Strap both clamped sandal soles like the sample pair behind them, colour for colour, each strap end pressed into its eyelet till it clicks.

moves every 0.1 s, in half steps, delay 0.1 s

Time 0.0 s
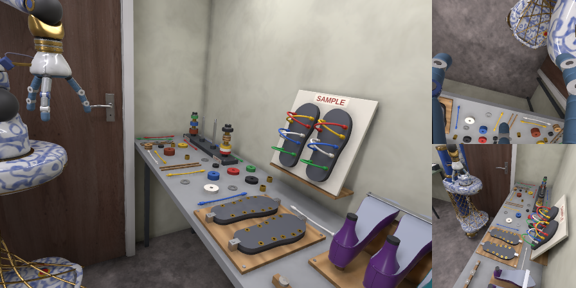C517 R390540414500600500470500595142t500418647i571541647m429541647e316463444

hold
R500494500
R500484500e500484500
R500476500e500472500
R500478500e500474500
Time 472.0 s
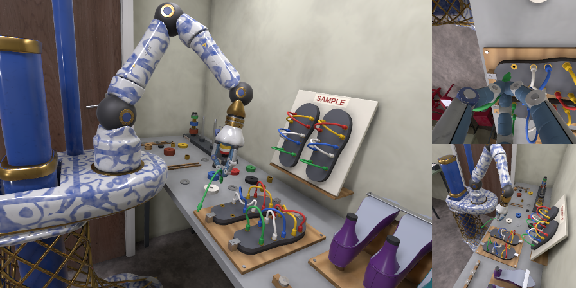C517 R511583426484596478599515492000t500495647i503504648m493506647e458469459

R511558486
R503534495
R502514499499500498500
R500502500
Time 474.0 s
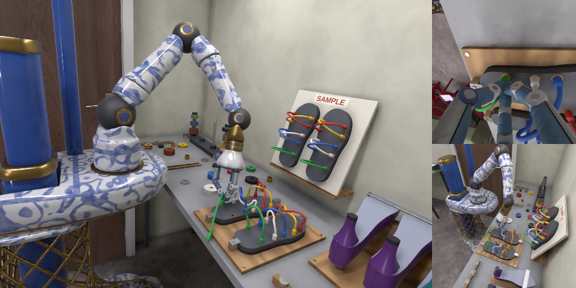C517 R513600423490596473599509493000t500495647i502504648m493506647e471480467

R500510500516500495500t500524484i471480473m529481475
R500508500507500496500i470480472
Rt500525483i469480471m530480474
Ri469479470m531480473
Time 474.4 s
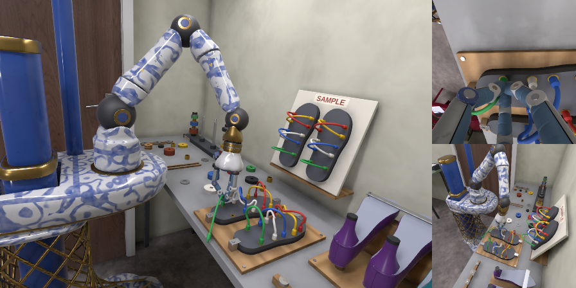C517 R513601424494598482600505493000t500495647i503504648m493506647e471477459

Rt500526482i468479469m532480472
R501506502
R500500500t500518488i477484479m524484481
R500492500t500501496i496495493m507494493
R499470496500498500500t500490500i510503499m494502499
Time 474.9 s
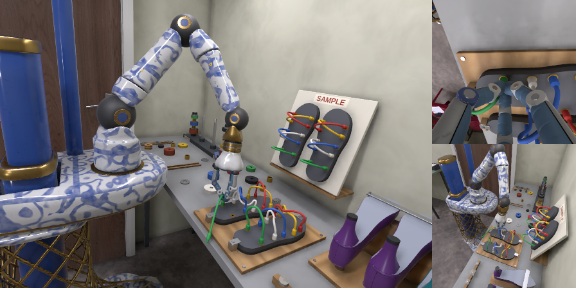C517 R513600424494598482600505493000t500495647i503504648m493506647e471476459

R497446490500492500500t500489500i511505499m492503499
R494436479498474501500t500490501m491503501e454466481
R489448470498456504500t500496501m495502501
R488464466495446507500t500499500m499501501
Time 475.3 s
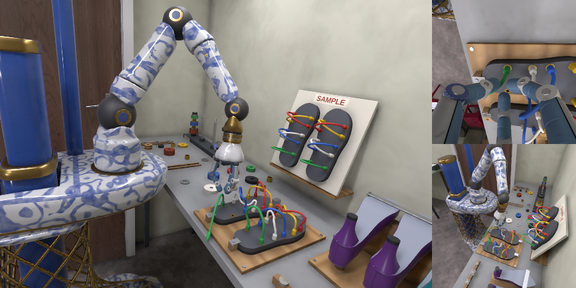C517 R513591421495598481600505501015t500483646i512507646m487508646e464471456

R487476465495444507500t500501500
R487488465495444507500
R487496465494444508500
R485504463494444508500
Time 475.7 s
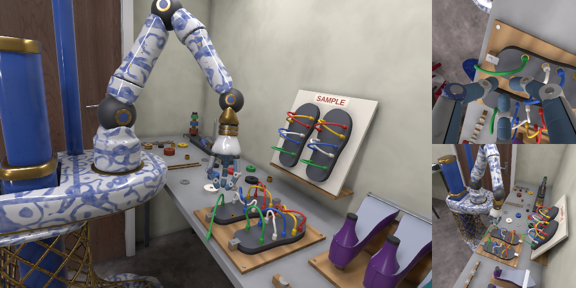C517 R510586414499598478591510540018t500483647i514508646m485509647e458466449

R484510461494444508500
R480520457492444509500
R482530456492446509500
R482540456492450509500
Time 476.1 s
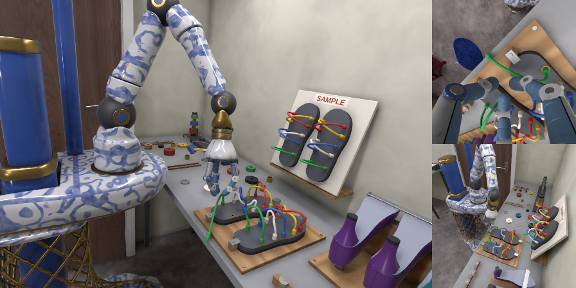C517 R507588406503597474567517572018t500483647i514508646m485509647e457465444

R483544460492454509500
R486544470494466505500
R492542481495478504500
R495528491497488503500
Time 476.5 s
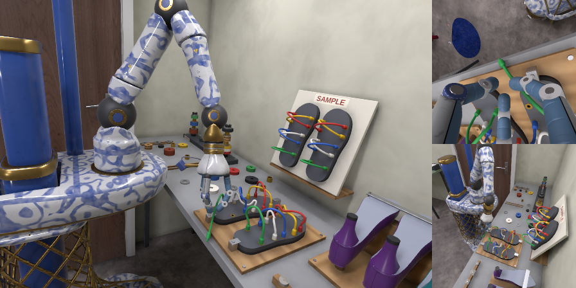C517 R503596398507595471540524589018t500483647i514508646m485509647e464467441

hold
hold
hold
R502500499
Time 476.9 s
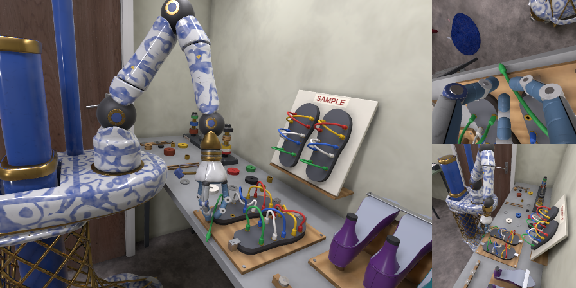C517 R503600397507595470534526590018t500483647i514508646m485509647e468469441

hold
R500506497
R500518497
R502528496
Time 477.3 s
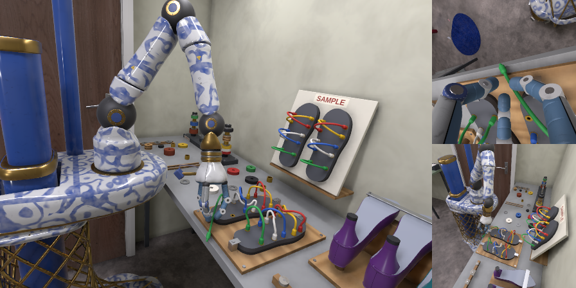C517 R503601396507595470535526590018t500483647i514508646m485509647e468470441

R503534495
R502532493
R502528493502502499500
R501520494
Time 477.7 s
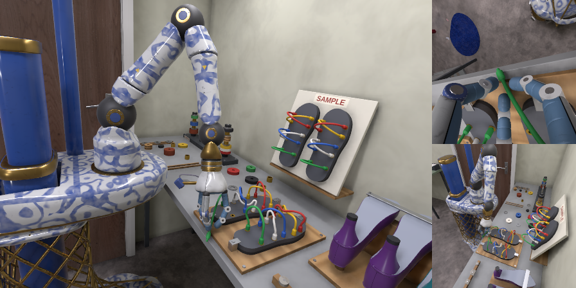C517 R503607395507595470535526590018t500483647i514508646m485509647e475474440

hold
hold
hold
hold
Rt500505500i496498501m505497500
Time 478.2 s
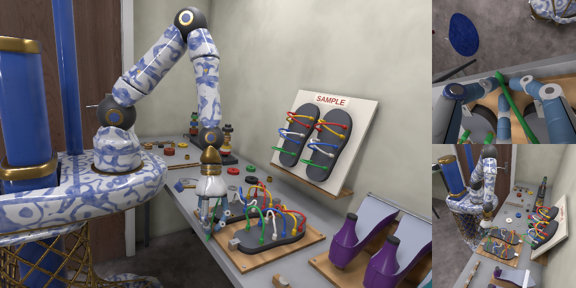C517 R503609394507595470535525590018t500483647i514508646m485509647e477475439

hold
Rt500505500i496497500m505497500
Rt500505500i494497500m505497500
Rt500505500i495497500m505497500
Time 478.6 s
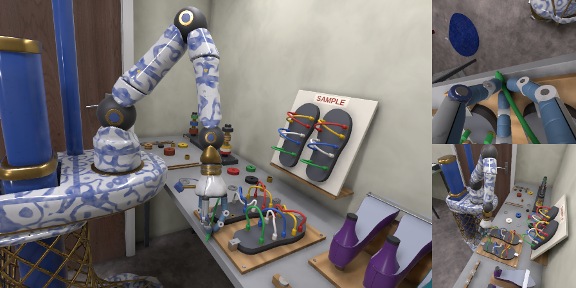C517 R503609394507595470535525590008t500488647i511506647m490506647e477475439

Rt500506499i495497499m506497499
Rt500507499i493496499m507496499
Rt500508498i497498498m503498498
Rt500504498i495497497m505497497
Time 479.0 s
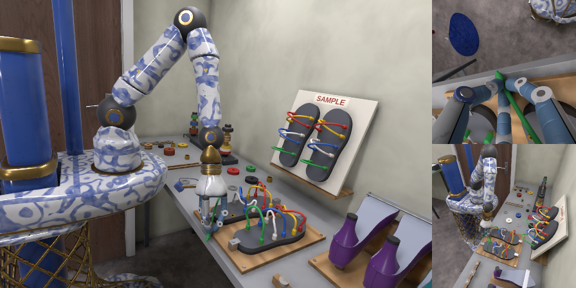C517 R504609395507595470535525590004t500491648i510505649m491505649e477475439

Rt500518489i477487484m523486484
Rt500513493i482489490m518489490
Rt500509496i488493494m512493494
hold
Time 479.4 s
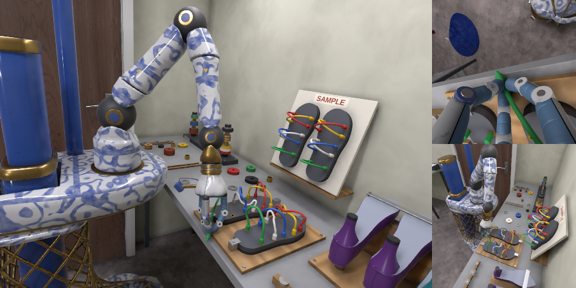C517 R503609394507595470535525590003t500491648i510505648m492505648e477475439

hold
hold
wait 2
R500500500
R500486500
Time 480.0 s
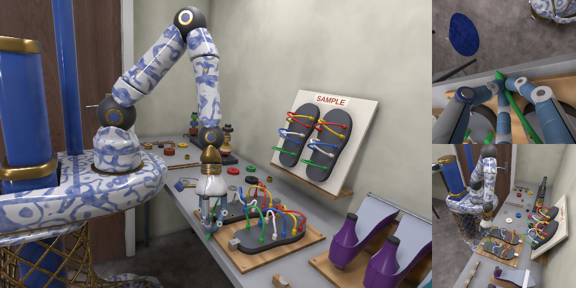C517 R503609395507595470535525590003t500491648i510505649m492504648e477475439

R501458502
R509434508508500501500t500510495i486493493m513493493
R520422515523500502500t500511495i485492492m514492492e422450445
R531432519535500505500t500512494i483491491m515491491
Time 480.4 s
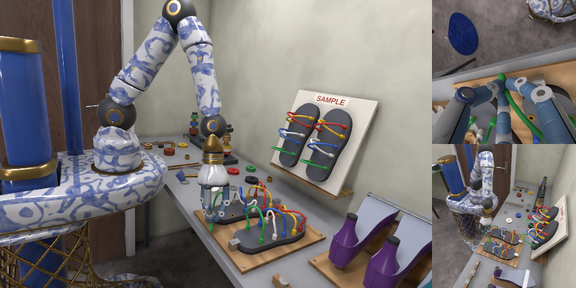C517 R505600396507596474535522591003t500492648i510505649m492504649e469470437

R538454528543500506500i482491490m516491490
R546476537542498504500t500513493i481490489m517490489
R555490545535498502500i480490488m518489488
R554502547524500501500t500514492i479489487m519489487
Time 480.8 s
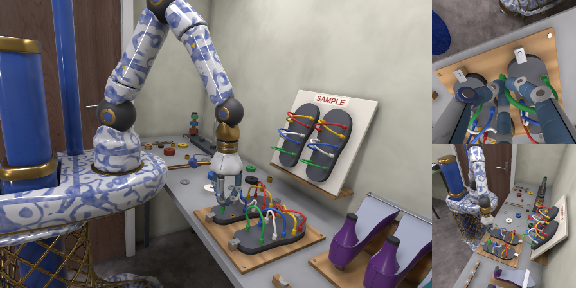C517 R513591403504600501535498594002t500493648i510505649m492504649e462466425

R542518538t500515491i478489486m520488486
R527522524t500516491i477488485m521488485
R512512511t500516491i477489485m522487485
Rt500517490i476488484m523486484
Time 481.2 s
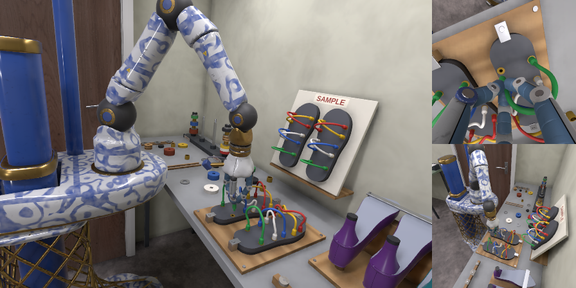C517 R521594410503600508535491593001t500493647i509503648m493505648e468469423

R500500500t500518490i476488483m524486483
Rt500519489i475487482m525485482
Rt500519488i474487481m526485480
hold
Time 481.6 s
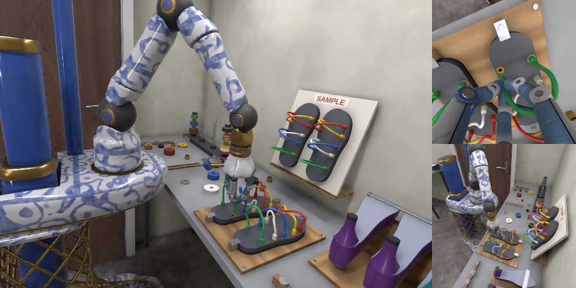C517 R521594410504600509535491593000t500493647i509503648m493505648e469470423

R499502498501500502500
R496508495503498510500
R496514495503498516500
R497514497502500512500
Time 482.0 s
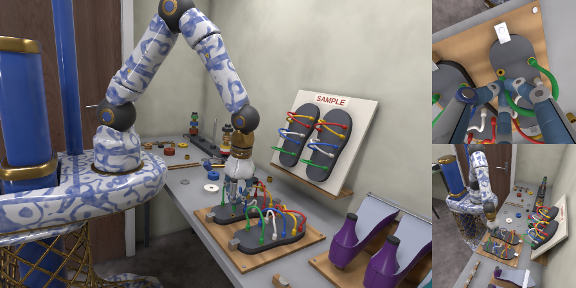C517 R520595409499599510535491593000t500493647i508503648m493505648e470471423

R500512500
R500512500
R503514500
R502516499
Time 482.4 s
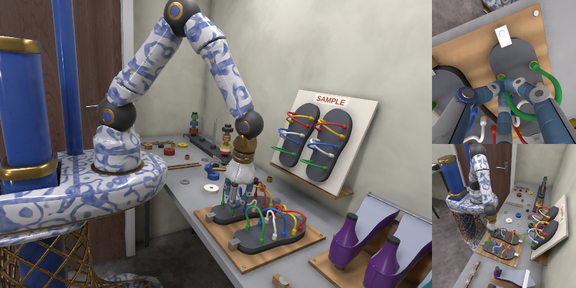C517 R520598409496599511535492593000t500493647i508503648m493505648e474473422

R499518498497500500500t500520488i473486480m526484480
R499518498486500496500t500523485i469484475m530482475
R502514499480500491500t500526482i466482470m534479470
R500510500485500494500t500528480i464480467m536478466
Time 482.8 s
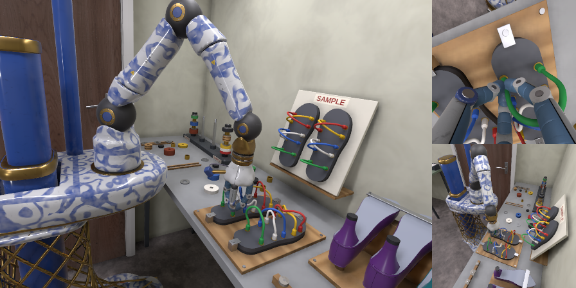C517 R520600409498600505535496594000t500494647i508503648m493505648e475474423

Rt500529479i463480466m537478465
Rt500530478i463480464m538477463
Ri462479463m538477462
R500510500t500529478i463480464m537477463
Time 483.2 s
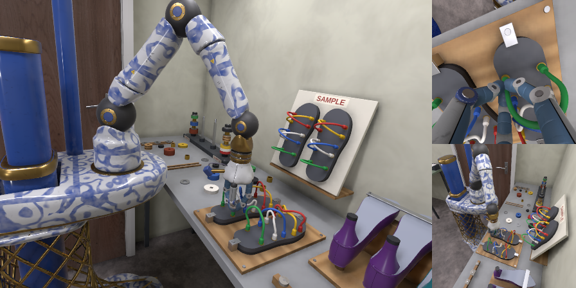C517 R520600409500600501535499594000t500494647i508503648m493505648e474473426

R498510504t500521486i472485477m528483477
R498508507t500506496i489495493m511493493
Rt500497500i499501499m500499499
R500512500t500497500i500502499m499500499
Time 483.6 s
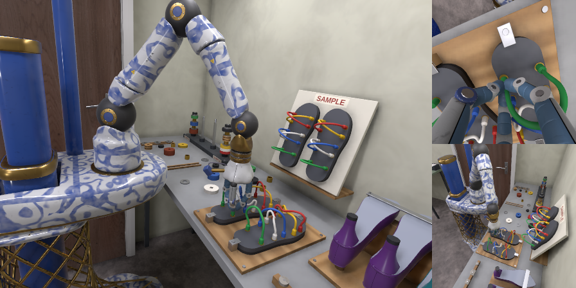C517 R520600409500600501535500594001t500493646i509503647m493505648e474473427

R502516499t500497500m499500499
R502518499
R500518500i498503500
R499518498
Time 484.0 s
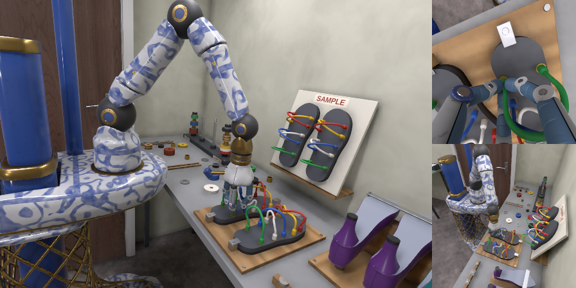C517 R521602409500600500535500594005t500490646i510504646m491505646e475474426

R499532498t500501500i497501499m503499499
R499542498t500505498i493497497m508496496
R499534498t500506497i491495496m510495495
R498522501t500507497i489494495m510494495
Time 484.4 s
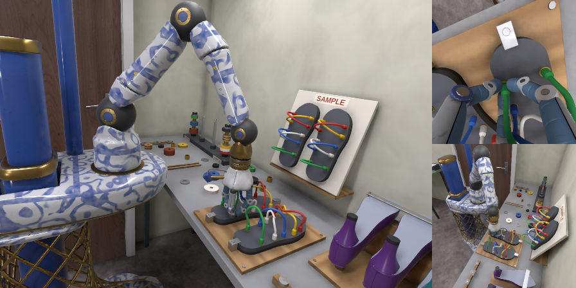C517 R520605409500600500535500594007t500490646i511506647m489506647e478475426

Rt500508496i489493494m512494494
Rt500509496i487493494m513493494
R501514502i487492493m514493493
R504488505t500510495i486492492m515492492
R507470505t500511494i484491491m515492491
R505472503t500512493m516491490
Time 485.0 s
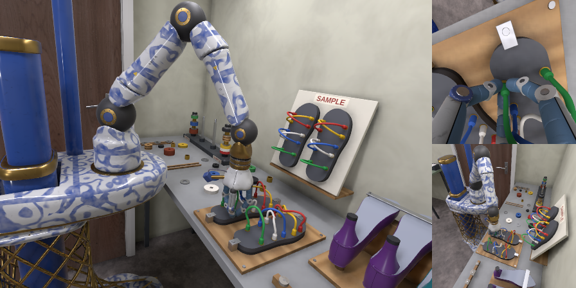C517 R521604409500600500535500594007t500489646i511505646m490505647e477475426

R500488500t500513493i482491489m517491489
R497502497i483491490
R495506497t500514493i481490489m519490488
R493512498t500515492i480489487m520489487
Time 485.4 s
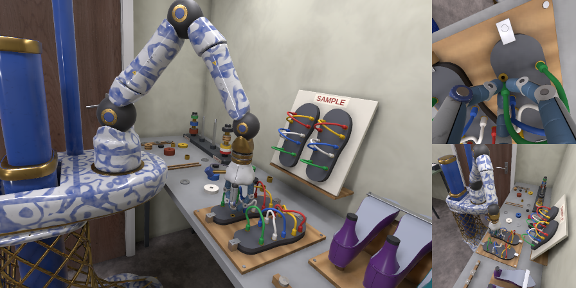C517 R521601410500600500535500594006t500490646i510506646m490505647e475473427

R496520498t500516491i479488486m521489486
R497530500
R500532500t500515492i480489487m520489487
R498524501t500514493i481489488m519490488
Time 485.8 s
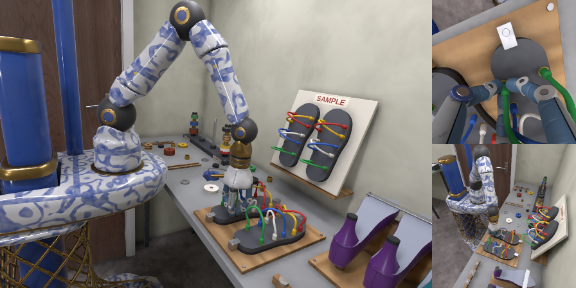C517 R520604409500600500535500594006t500490646i510506646m490505647e477475426

Rt500516491i478488486m522488486
Ri477487485m522488485
Rt500517491m523488485
R498516501t500516491i478488486m522488486
R498504501t500510494i485492491m515492491
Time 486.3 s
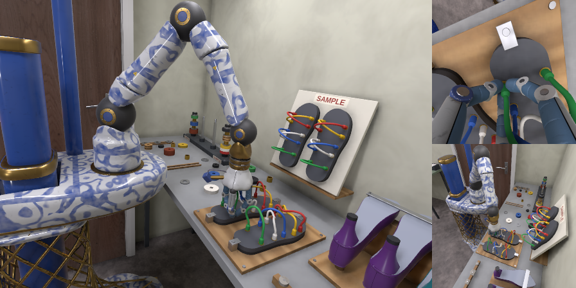C517 R520605409500600500535499594005t500490646i510505646m490505646e478475425

R498490501t500500499i497499498m503499498
R500476500t500494501i503502500m497503500
R500470500t500494501i504503500m496503500
R500480500m497503500
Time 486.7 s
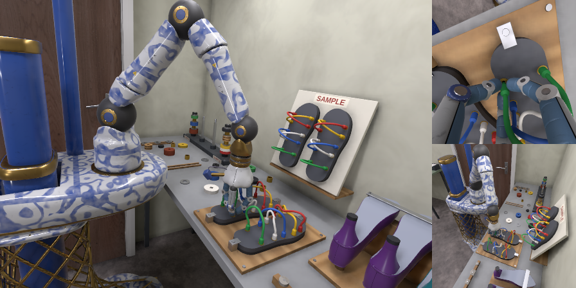C517 R520602409500600500535500594011t500487646i512507646m488506646e476474426

Rt500498500
hold
hold
Rt500501500i499500500
